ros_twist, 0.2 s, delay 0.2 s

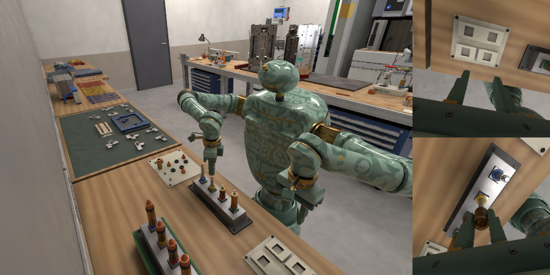R 446 -21 155, 0 0 -100, -70 -72 0, 23. L 424 339 209, 0 -1 -100, 1 -100 1, 40. Base. Camera 865 565 700, -49 -73 -48, -82 57 -2

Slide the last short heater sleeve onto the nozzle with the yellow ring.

right_twist: {linear: {x: 0.002, y: 0.003, z: -0.043}, angular: {x: 0.00, y: 0.00, z: 0.00}}
right_gripper: {position: 0.000}
left_twist: {linear: {x: 0.000, y: 0.000, z: 0.000}, angular: {x: 0.00, y: 0.00, z: 0.00}}
left_gripper: {position: 0.040}
cmd_vel: {linear: {x: 0.000, y: 0.000}, angular: {z: 0.00}}
